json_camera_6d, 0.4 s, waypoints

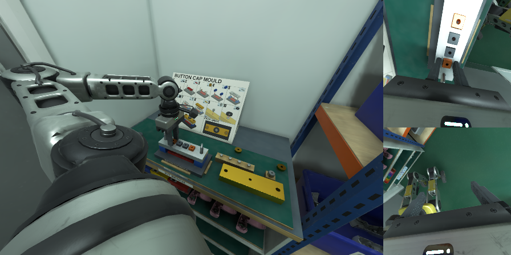R 294 310 -96, 0 82 58, 53 49 -69, 110. L -74 49 511, 0 82 58, -46 51 -72, 29. Base. Head 58 35. Camera 1251, 0 -82 -58
{"right": {"position": [0.294, 0.310, -0.096], "rotation": [0.849, -0.305, 0.432, 0.529, 0.490, -0.693], "gripper": 0.110}, "left": {"position": [-0.074, 0.049, 0.511], "rotation": [0.886, 0.267, -0.378, -0.463, 0.514, -0.722], "gripper": 0.029}, "base": [0.000, 0.000, 0.000], "head": [1.014, 0.615]}

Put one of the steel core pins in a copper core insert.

{"right": {"position": [0.294, 0.310, -0.096], "rotation": [0.849, -0.305, 0.432, 0.529, 0.490, -0.693], "gripper": 0.110}, "left": {"position": [-0.049, 0.021, 0.483], "rotation": [0.886, 0.270, -0.378, -0.465, 0.511, -0.723], "gripper": 0.029}, "base": [0.000, 0.000, 0.000], "head": [1.011, 0.615]}
